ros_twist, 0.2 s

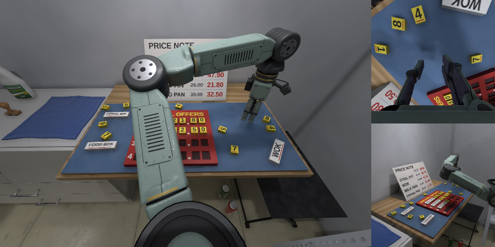R 664 -213 97, -1 0 -100, -93 37 1, 42. Base. Head 4 46. Camera 236 6 460, 69 5 -72, 8 -100 0

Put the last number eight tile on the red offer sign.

twist: {linear: {x: 0.102, y: -0.248, z: -0.007}, angular: {x: -0.01, y: 0.00, z: -0.39}}
gripper: {position: 0.042}
cmd_vel: {linear: {x: 0.000, y: 0.000}, angular: {z: 0.00}}
head: {pan: 0.00, tilt: 0.00}
